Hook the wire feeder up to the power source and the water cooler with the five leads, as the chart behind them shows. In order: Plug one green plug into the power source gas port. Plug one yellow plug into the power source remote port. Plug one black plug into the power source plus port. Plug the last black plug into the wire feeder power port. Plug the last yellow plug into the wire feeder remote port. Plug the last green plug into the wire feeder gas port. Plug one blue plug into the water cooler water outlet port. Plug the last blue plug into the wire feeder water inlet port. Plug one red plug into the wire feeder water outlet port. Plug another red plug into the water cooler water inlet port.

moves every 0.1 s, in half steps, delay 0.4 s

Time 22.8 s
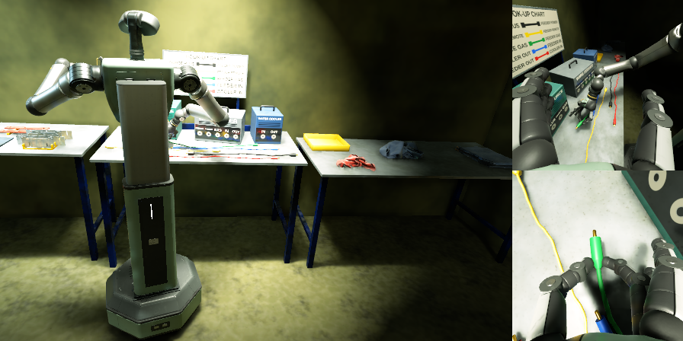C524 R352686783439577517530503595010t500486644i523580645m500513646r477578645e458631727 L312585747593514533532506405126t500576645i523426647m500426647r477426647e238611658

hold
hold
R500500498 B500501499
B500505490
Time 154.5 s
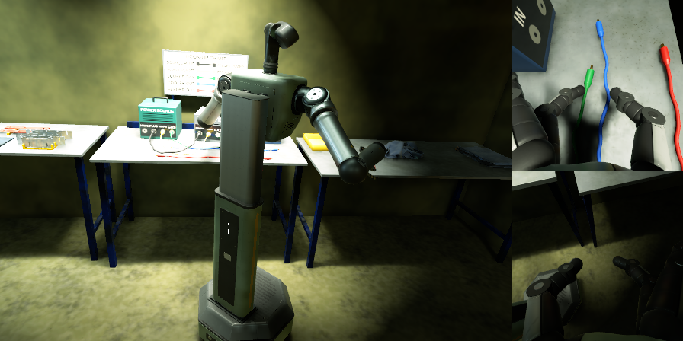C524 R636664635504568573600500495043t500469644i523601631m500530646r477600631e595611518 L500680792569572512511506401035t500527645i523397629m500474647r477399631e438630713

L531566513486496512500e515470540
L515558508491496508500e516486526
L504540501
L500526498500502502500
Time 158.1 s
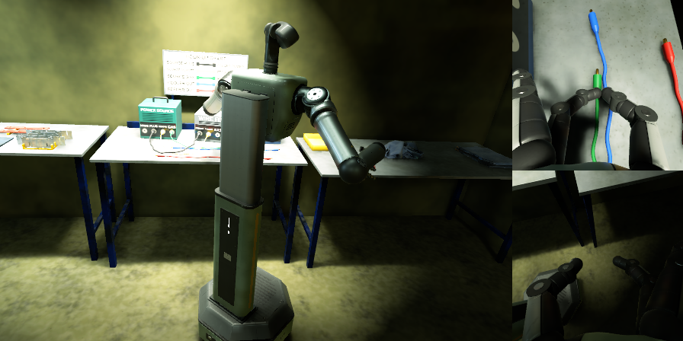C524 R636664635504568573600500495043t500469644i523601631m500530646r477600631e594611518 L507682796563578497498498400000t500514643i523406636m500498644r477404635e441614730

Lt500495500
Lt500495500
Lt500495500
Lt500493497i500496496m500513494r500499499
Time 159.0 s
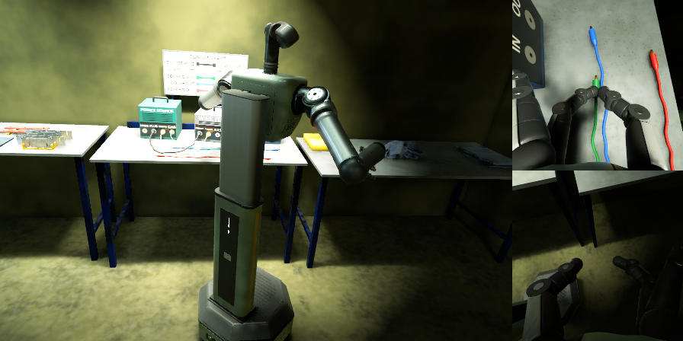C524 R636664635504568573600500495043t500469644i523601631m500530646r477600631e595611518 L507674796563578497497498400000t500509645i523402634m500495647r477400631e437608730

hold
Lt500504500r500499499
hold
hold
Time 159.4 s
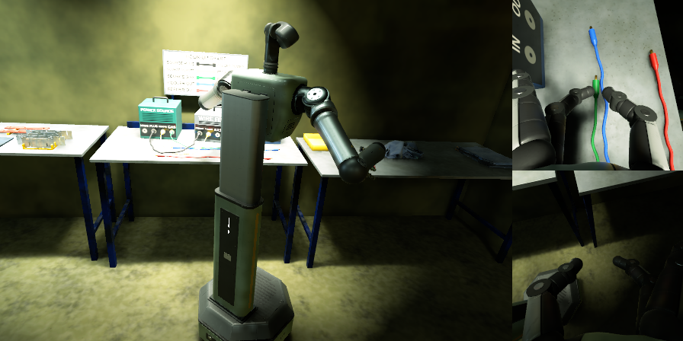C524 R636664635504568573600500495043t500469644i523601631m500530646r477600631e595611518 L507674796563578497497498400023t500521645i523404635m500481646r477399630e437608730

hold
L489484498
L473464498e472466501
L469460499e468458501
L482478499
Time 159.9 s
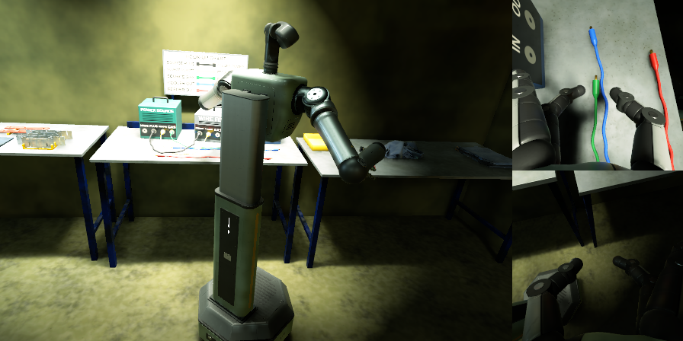C524 R636664635504568573600500495043t500469644i523601631m500530646r477600631e595611518 L507674796563578497497498400035t500527645i523404635m500474647r477397629e437608730

hold
hold
hold
hold
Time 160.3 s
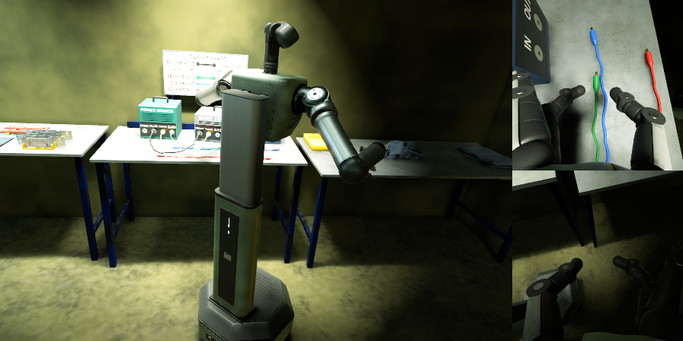C524 R636664635504568573600500495043t500469644i523601631m500530646r477600631e594611518 L502668796563578497497498400035t500527645i523404635m500474647r477397629e432602730

L477498471e460486478
L456498444
L451496435
L458496442
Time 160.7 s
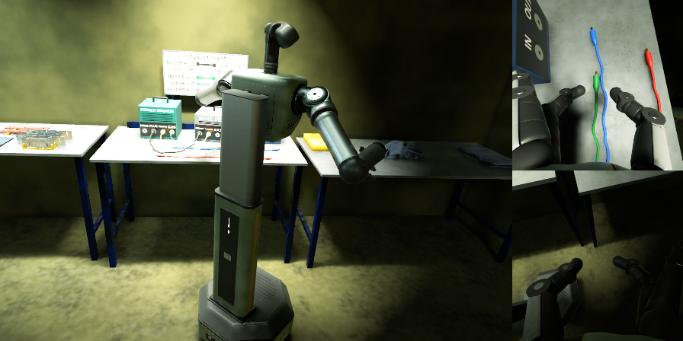C524 R636664635504568573600500495043t500469644i523601631m500530646r477600631e595611518 L503668796563578497497498400035t500527645i523404635m500474647r477397629e432602730

L465498451
L470500456e462484464
L468500453e466508457
L463500447
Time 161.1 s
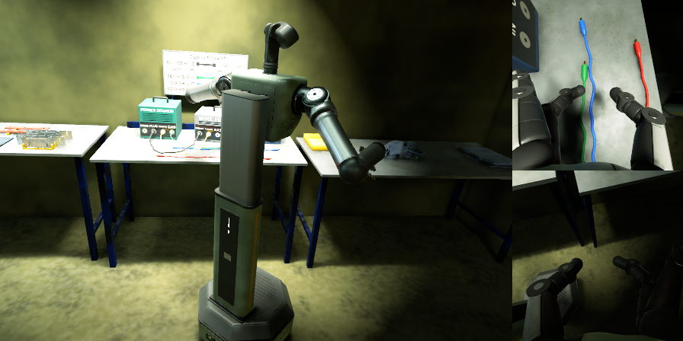C524 R636664635504568573600500495043t500469644i523601631m500530646r477600631e595611518 L494668785563578497497498400035t500527645i523404635m500474647r477397629e420598723

L458498444
L462496452
L477498473
hold
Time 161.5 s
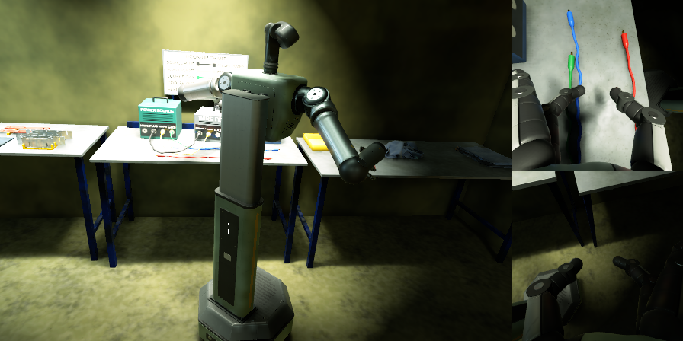C524 R636664635504568573600500495043t500469644i523601631m500530646r477600631e595611518 L488668776563578497497498400035t500527645i523404635m500474647r477397629e410594715

L502498500
hold
hold
B501500502
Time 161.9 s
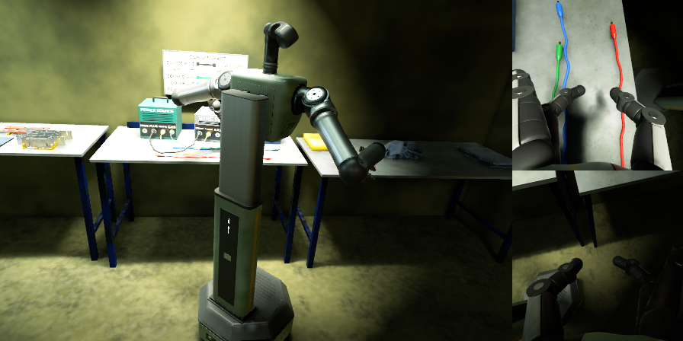C524 R636664634504568573600500495043t500469644i523601631m500530646r477600631e595611518 L481668768563578497497498400035t500527645i523404635m500474647r477397629e405598705

B504499509
B509498523
B514497537
B519496550
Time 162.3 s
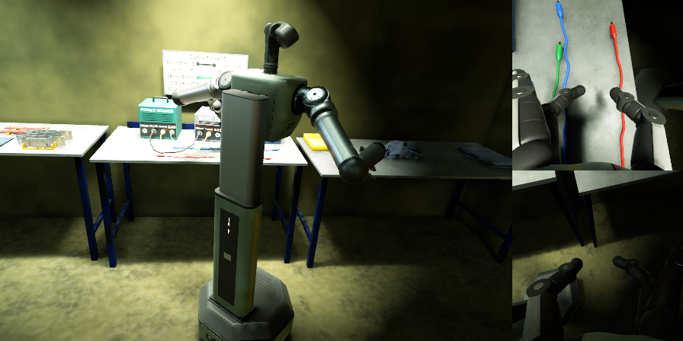C524 R636664635504568573600500495043t500469644i523601631m500530646r477600631e595611519 L481668768563578497497498400035t500527645i523404635m500474647r477397629e405598705

B523495559
B527495567
B528495571
B529495573
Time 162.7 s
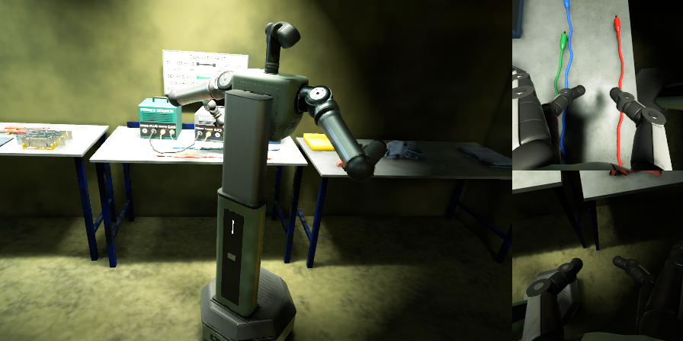C524 R637664648498568573600499503043t500469644i523601631m500530646r477600631e603611526 L472667768563578502506498400035t500527645i523404635m500474647r477397629e402598700

B528495571
B526496567
B522496559
B519497549
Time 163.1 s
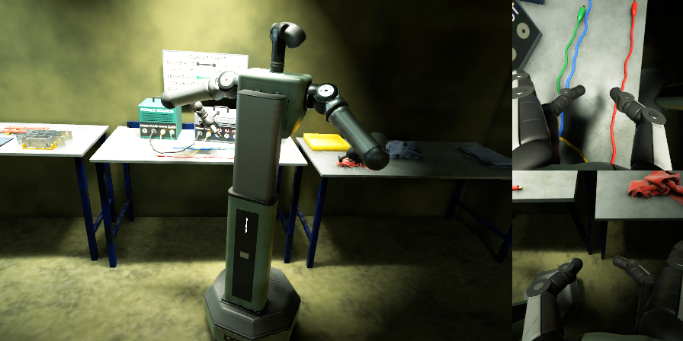C524 R635664686481568571597500526043t500469644i523601631m500530646r477600631e632611562 L447668764561578516529498404035t500527645i523404635m500474647r477397629e394598680

B514497536
B508498523
hold
hold
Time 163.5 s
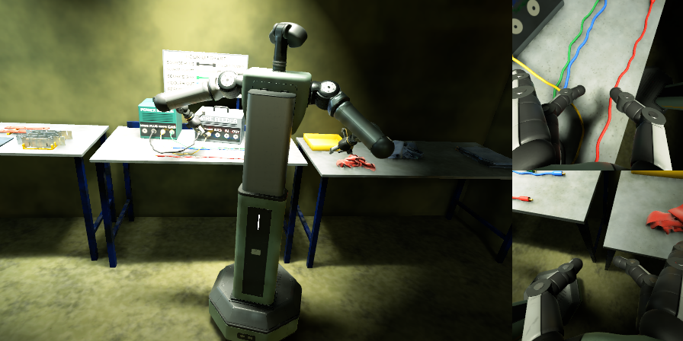C524 R627664714469568566590500543043t500469644i523601631m500530646r477600631e647611592 L427668757557578527545498411035t500527645i523404635m500474647r477397629e391598665

hold
hold
hold
L540504520502506500500
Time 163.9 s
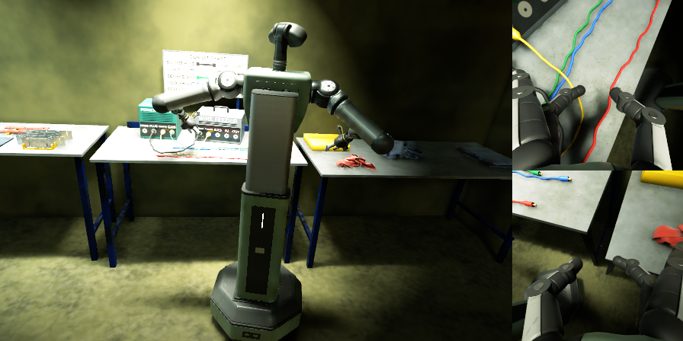C524 R625664720466568565588500547043t500469644i523601631m500530646r477600631e649611599 L423668755555578529549498413035t500527645i523404635m500474647r477397629e391599661

L577508536504512497500
L588508542504514497500
R502500498 L584506541504512499500
L584506541504512499500
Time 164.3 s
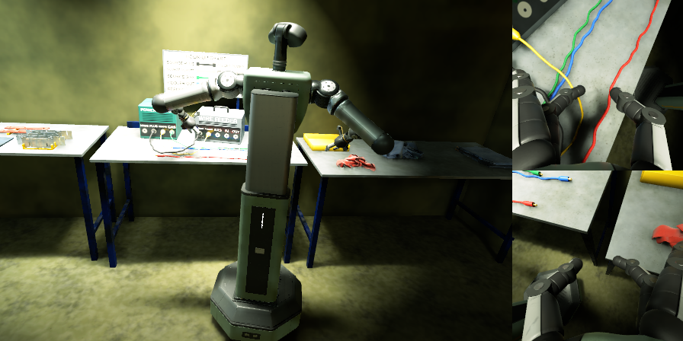C524 R625664720466568565588500547043t500469644i523601631m500530646r477600631e649611599 L427668756556578529547498412035t500527645i523404635m500474647r477397629e391598663

L586508540504512497500
L590508542504514497500
L590508544504514497500
L590508544504514497500
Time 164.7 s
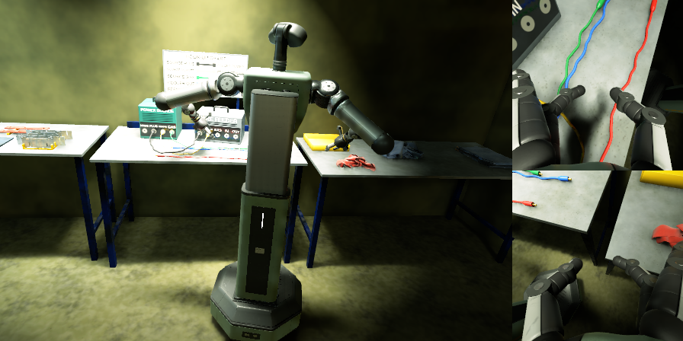C524 R625664720466568565588500547043t500469644i523601631m500530646r477600631e649611599 L445670765560576525538500408035t500527645i523404635m500474647r477397629e392600676

L590508544504514499500
L590508544506514499500
L592508543506514497500e554522568
L588510542504514497500e552510570
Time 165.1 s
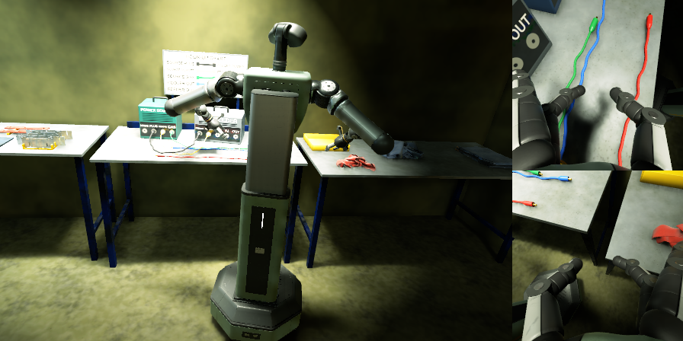C524 R625664720466568565588500547043t500469644i523601631m500530646r477600631e649611599 L465672775564575520528501404035t500527645i523404635m500474647r477397629e402612690

L588512542504514499500e562512569
L588520542504514499500e572514565
L584526541504512497500
L562520530504508497500
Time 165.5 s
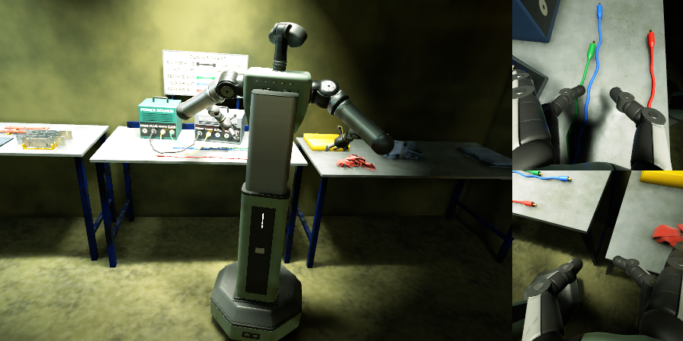C524 R625664720466568565588500547043t500469644i523601631m500530646r477600631e649611599 L485675785567573515517504402035t500527645i523404635m500474647r477397629e414617705

L526510512
hold
L495496497
hold
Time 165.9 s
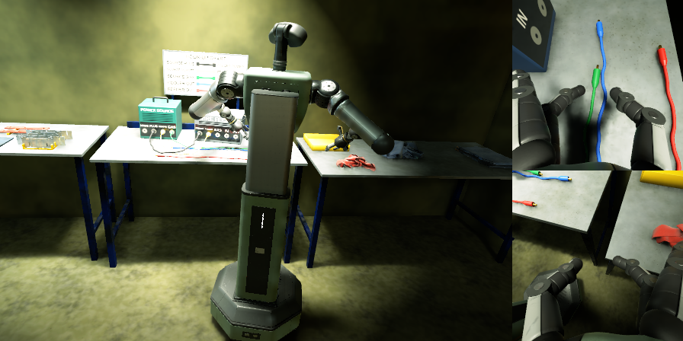C524 R625664720466568565588500547043t500469644i523601631m500530646r477600631e649611599 L503680793569572510509506401035t500527645i523404635m500474647r477398629e429619717

L508506501498490502500
L523516506496476503500
L532520507494468503500
L534520507494466503500
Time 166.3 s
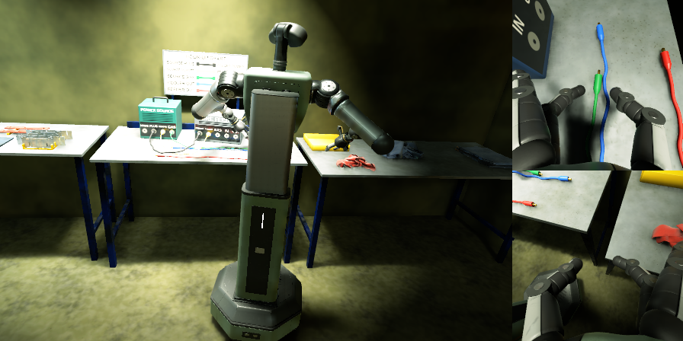C524 R625664720466568565588500547043t500469644i523601631m500530646r477600631e649611598 L503680794569572510508506401035t500527645i523404635m500474647r477397629e429619718

L533518505494466503500
L531520505494466503500
L532520507496466503500
L532520509496466503500
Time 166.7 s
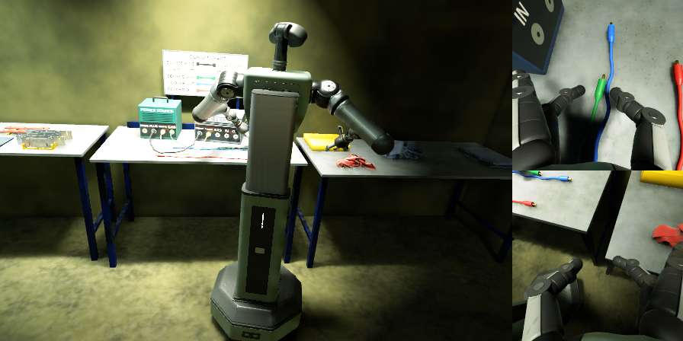C524 R625664720466568565588500547043t500469644i523601631m500530646r477600631e649611599 L509684796564574521529502404035t500527645i523404635m500474647r477397629e431625714

L527526506496474503500
L519534503496482503500
L508536501498490502500
L502530500
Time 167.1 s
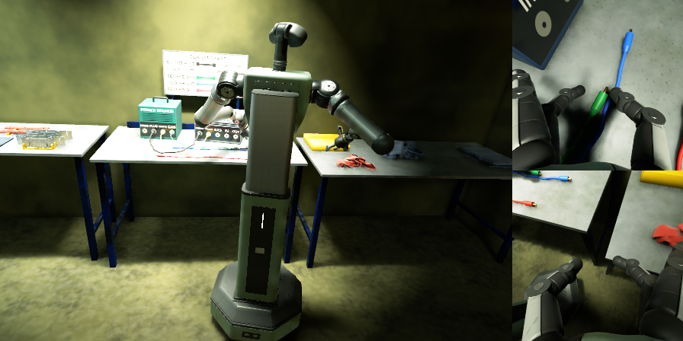C524 R625664720466568565588500547043t500469644i523601631m500530646r477600631e649611599 L516689798555576533553499415035t500527645i523404635m500474647r477397629e436631711

L499516496502510500500
L499506494500524500500
L499498494500534500500
L501498492500536500500
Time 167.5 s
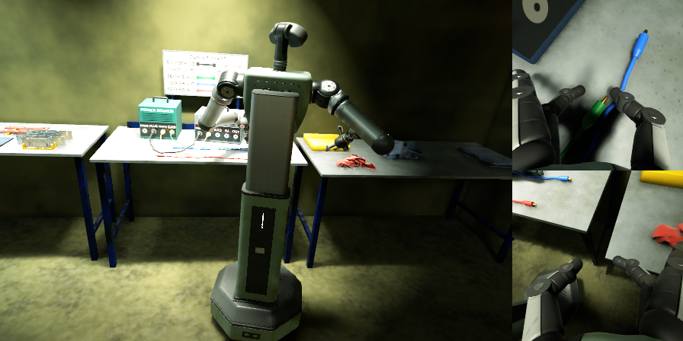C524 R625664720466568565588500547043t500469644i523601631m500530646r477600631e649611599 L519696799551578537560498420035t500527645i523404635m500474647r477397629e440634710

L503498491500536500500
L503498493500538500500
L501498494500538500500
L499498492498536500500
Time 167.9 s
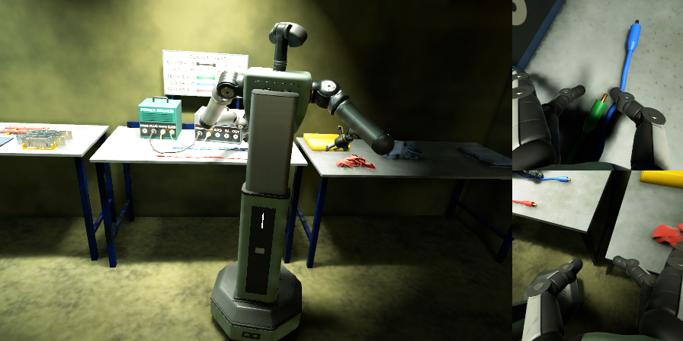C524 R625664720466568565588500547043t500469644i523601631m500530646r477600631e649611599 L519697798557578527543499410035t500527645i523404635m500474647r477397629e441632714

L493498493498528500500
L483496495500520500500
L475496494500512500500
L465496496
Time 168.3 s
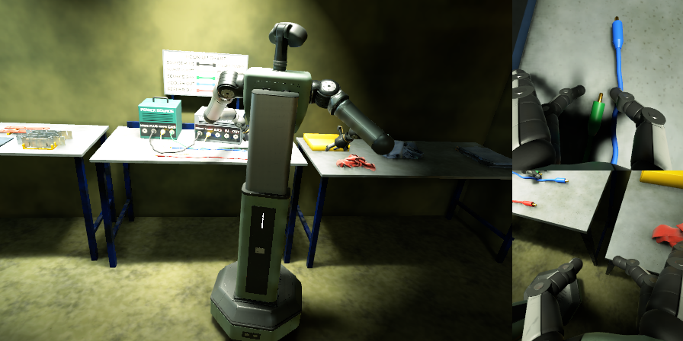C524 R625664720466568565588500547043t500469644i523601631m500530646r477600631e649611598 L520697796562578507513499401035t500527645i523404635m500474647r477397629e447624725

L461500496
L461500496
L467502497
L477506498
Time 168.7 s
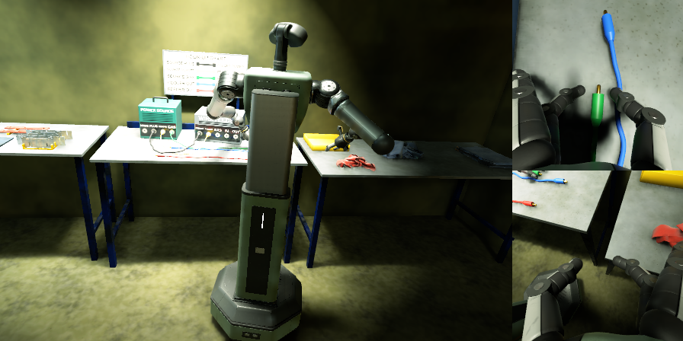C524 R625664720466568565588500547043t500469644i523601631m500530646r477600631e649611598 L515697795563578501504498400035t500527645i523404635m500474647r477397629e447620728

L485506496
hold
L493506497t500501501
hold
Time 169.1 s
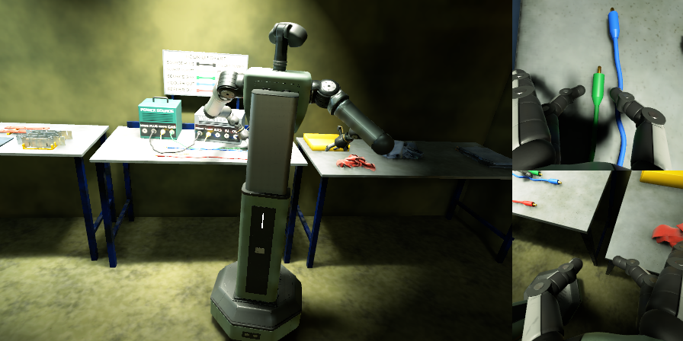C524 R625664720466568565588500547043t500469644i523601631m500530646r477600631e649611598 L509697795563578501504498400035t500527645i523404635m500474647r477397629e445620727

Lt500500501i500493494m500501500
L495502497t500496500m500505500
L497496496t500495500
Lt500494500m500506500
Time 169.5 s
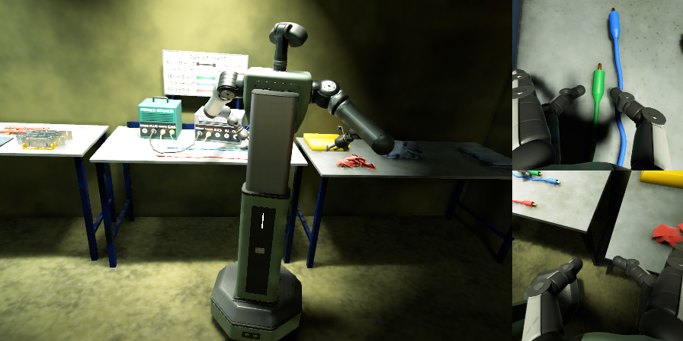C524 R625664720466568565588500547043t500469644i523601631m500530646r477600631e649611599 L509697795563577501504498400036t500527645i523404635m500474647r477397629e445619727

Lt500494500m500506500
Lt500494500m500506500
L500500498t500494500m500506500
Lt500494500m500506500
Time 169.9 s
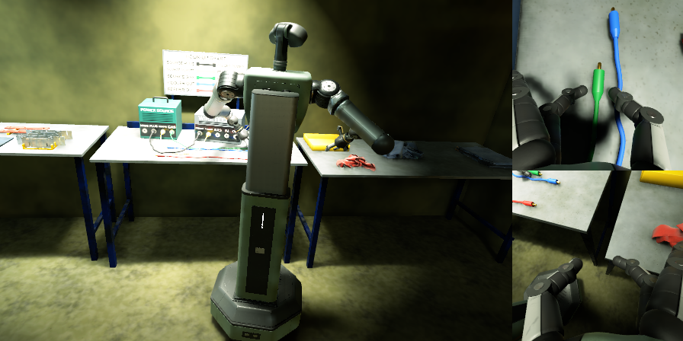C524 R625664720466568565588500547043t500469644i523601631m500530646r477600631e649611599 L508697795563578501504498400027t500523645i523400631m500479647r477397629e444620727

L500500498t500494500m500506500
L500500498t500497499m500504498
Lt500488494i500501500m500520490r500504503
Lt500478488i500503503m500534479r500506505
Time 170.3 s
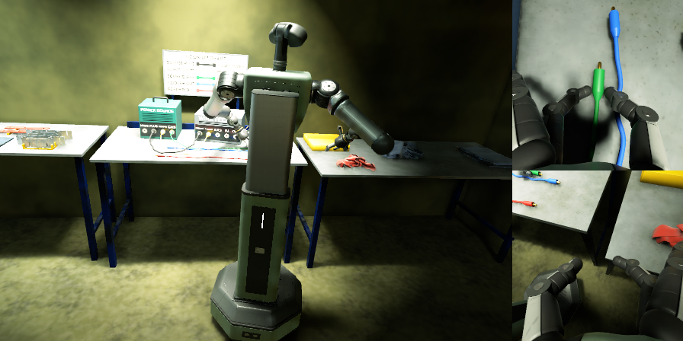C524 R625664720466568565588500547043t500469644i523601631m500530646r477600631e649611598 L508697795563578501504498400016t500518645i523399631m500485647r477397629e444620727

Lt500473485i500506505m500539474r500506505
Lt500475486i500506505m500538475r500506505
Lt500475486i500506505m500539475r500506505
L497494496t500475487i500505504r500506505
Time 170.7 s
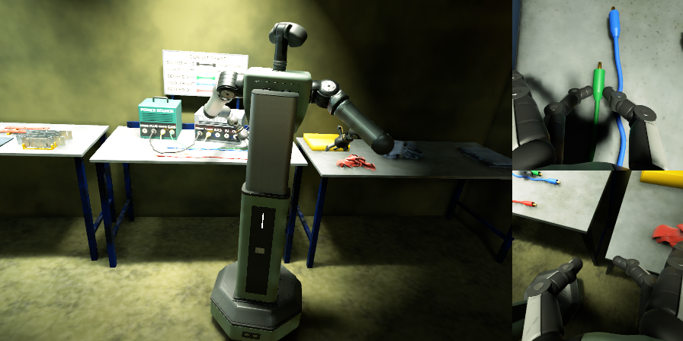C524 R625664720466568565588500547043t500469644i523601631m500530646r477600631e649611598 L508697795563578501504498400011t500515644i523402633m500487646r477401632e444620727

L499486496r500506505
L500474498i500502501r500507505
L500464498
L500456498i500502501
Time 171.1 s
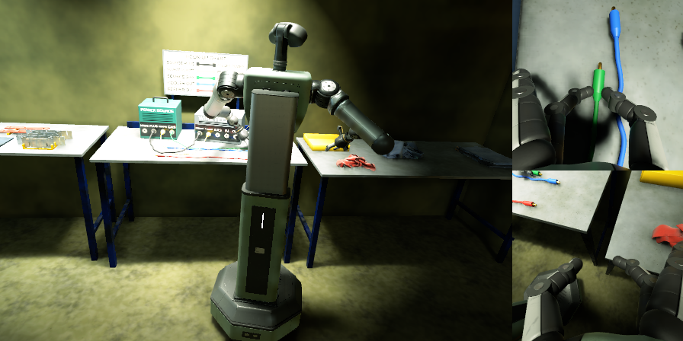C524 R625664720466568565588500547043t500469644i523601631m500530646r477600631e649611598 L508697795563578501504499400010t500514644i523409638m500487646r477404635e444620726

L498450498i500504502r500503502e482484503
L498460498e487484504
Li500505503
Li500505502
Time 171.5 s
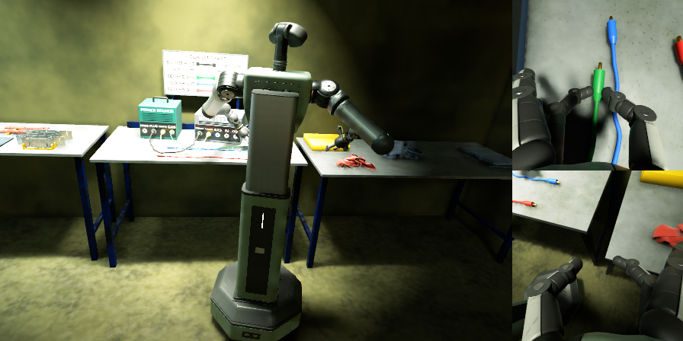C524 R625664720466568565588500547043t500469644i523601631m500530646r477600631e649611598 L508690795563578501504498400010t500514644i523411640m500487646r477411640e441619726

hold
hold
R508502472500498500500e475516484 Li500504502
R518506438500494500500e439534462
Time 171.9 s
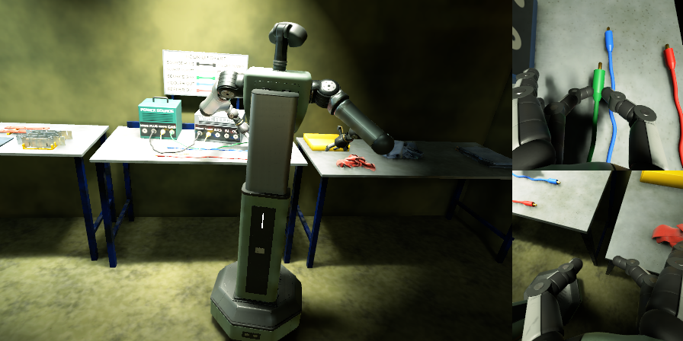C524 R625664720466568565588500547043t500469644i523601631m500530646r477600631e649611598 L508685795563578501504498400010t500514644i523416642m500487646r477413641e439617726

R525508417500492500500e422540456 L499496496
R524510413500492500500e437516460
R525512417498492500500e461488460
R527512418498490500500 L500498500
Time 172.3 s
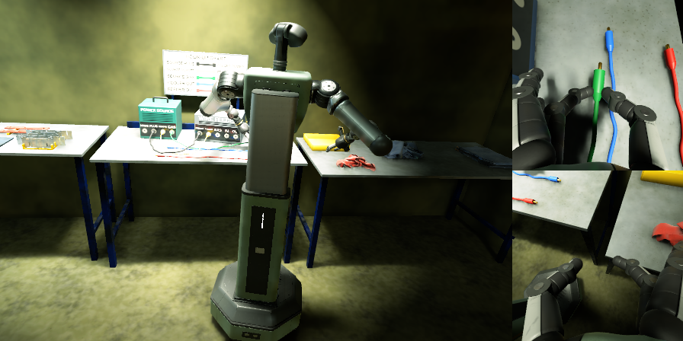C524 R627665714465568564587500548043t500469644i523601631m500530646r477600631e642615594 L508685795563578501504498400010t500514644i523421645m500487646r477413641e439617726

R529512416498490500500 L500470500
R527510418500492500500 L500432500e473466509
R516506440500494500500 L498436498e471462509
R506502473 L497470496e487480506
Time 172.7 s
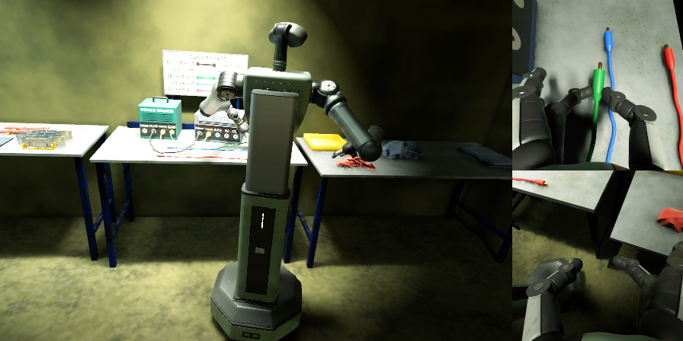C524 R633667696461568562584500554043t500469644i523601631m500530646r477600631e631614584 L508685795563578501504498400010t500514644i523423646m500487646r477413641e439617726

hold
hold
hold
hold
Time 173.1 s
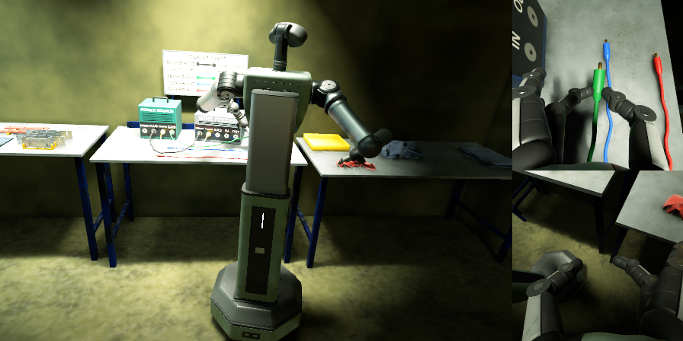C524 R636669683458568560582500557043t500469644i523601631m500530646r477600631e628609579 L508675795563578501504499400010t500514644i523423646m500487646r477413641e435612727

hold
L497496496
hold
hold
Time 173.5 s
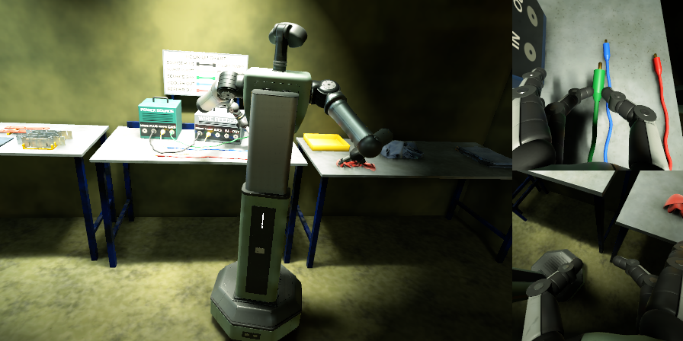C524 R637669684458568560582500558043t500469644i523601631m500530646r477600631e628609579 L508675795563578501504498400010t500514644i523423646m500487646r477413641e434612727

L500498498
B501495507
B503482522
B505468540
B507458552
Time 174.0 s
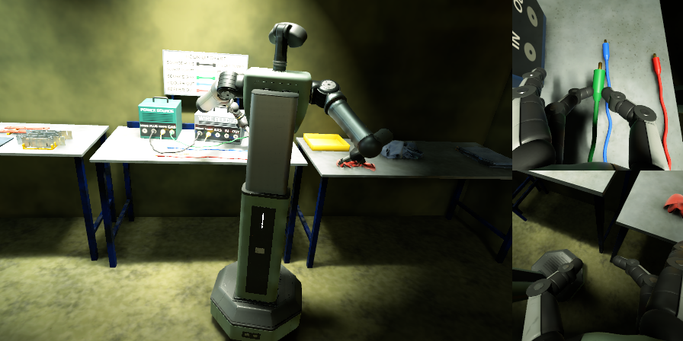C524 R636669684458568560582500558043t500469644i523601631m500530646r477600631e628609579 L508675795563578501504498400010t500514644i523423646m500487646r477413641e434612727

B508454557
B508454556
R498498498 B506464545
B504477529
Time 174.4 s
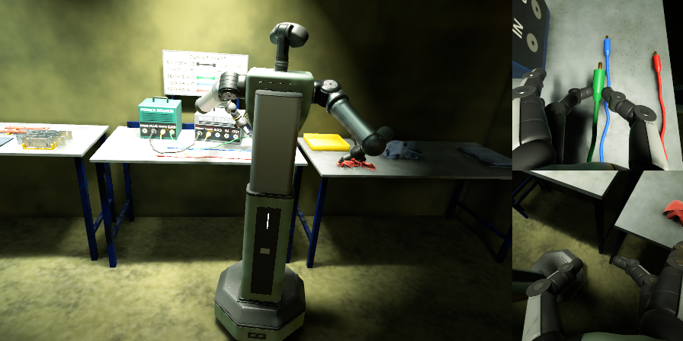C524 R640669693453569556577500564043t500469644i523601631m500530646r477600631e646609591 L503675793563578506512498401010t500514644i523423646m500487646r477413641e437612718

hold
hold
hold
hold
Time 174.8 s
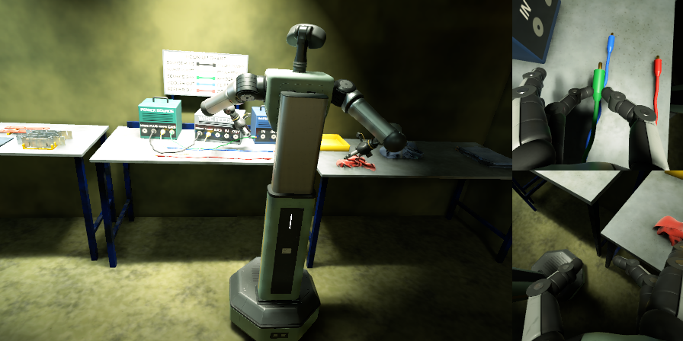C524 R651670710445568549567501574043t500469644i523601631m500530646r477600631e665609606 L501675789560578515526498403010t500514644i523423646m500487646r477413641e443612707

hold
hold
hold
hold
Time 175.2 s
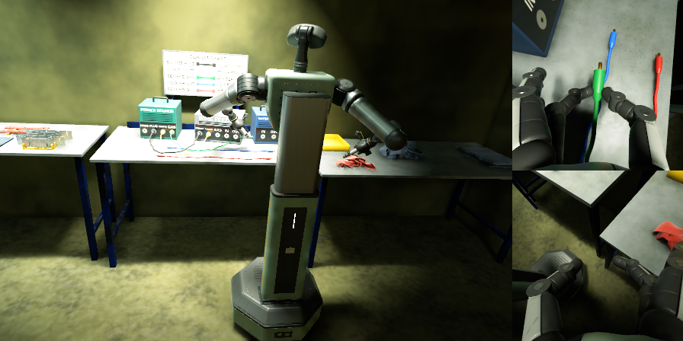C524 R649669712445569548565500576043t500469644i523601631m500530646r477600631e667609608 L498675788561578516528498404010t500514644i523423646m500487646r477413641e443612705

hold
L476492490503484504500e470500468
L455484483505470507500
L445480477507464507500
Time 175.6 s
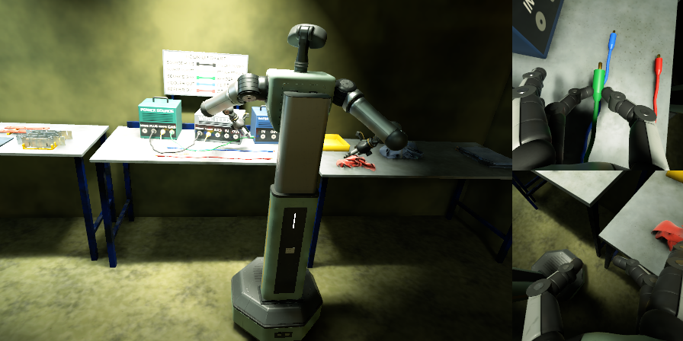C524 R650669712445568548565500576043t500469644i523601631m500530646r477600631e668609609 L499675789561578516528498404010t500514644i523423646m500487646r477413641e443612705

L446482479507464507500
L444486483505464507500
L443490485505464507500
L441494486505464507500
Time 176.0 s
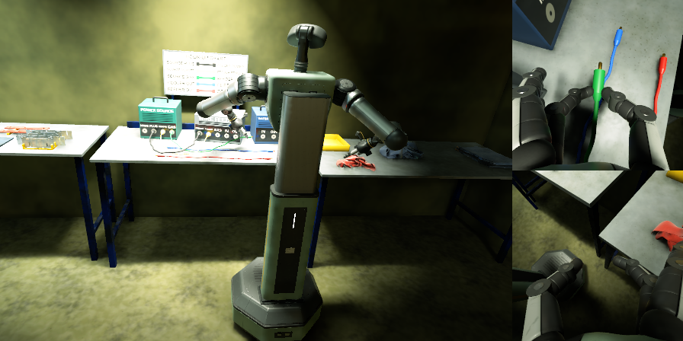C524 R650669712445568548565500576043t500469644i523601631m500530646r477600631e667609609 L493673787555579526541502409010t500514644i523423646m500487646r477413641e434612694

L439496486506464509500
L437498486508464509500
L437500486507464507500
L437502488505464507500
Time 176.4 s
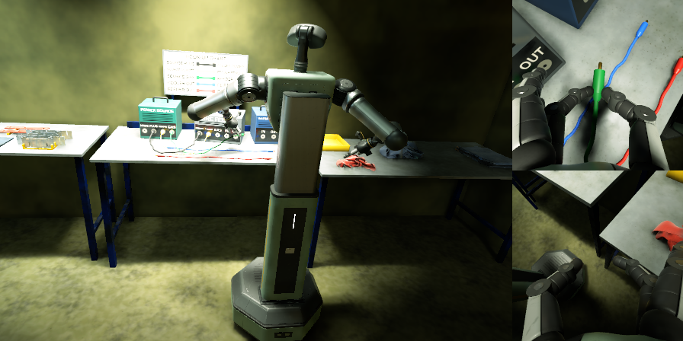C524 R650669712445568548565500576043t500469644i523601631m500530646r477600631e668609609 L480670784541581543564508424010t500514644i523423646m500487646r477413641e427612681

L439504490506464509500
L445508489506464509500
L447510489508464509500
L450510490508464509500e495498481
